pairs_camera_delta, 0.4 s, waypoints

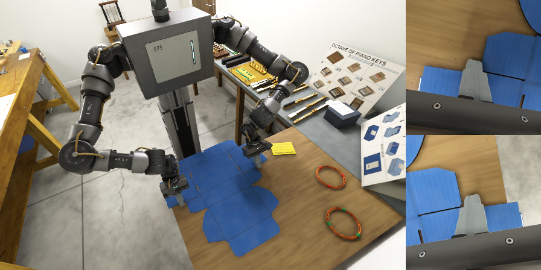R -93 298 830, 27 88 39, -90 38 -23, 0. L 269 146 922, 27 88 40, -90 38 -23, 0. Base. Camera 1632, -10 -68 -73

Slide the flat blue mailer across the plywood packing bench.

R: position x=-1 y=-3 z=-6 rotation rx=+0.2 ry=-0.1 rz=+0.1 grip=+1 | L: position x=-1 y=-3 z=-6 rotation rx=+0.1 ry=+0.6 rz=+0.8 | base forward=+0 left=+0 turn_left=+0.0
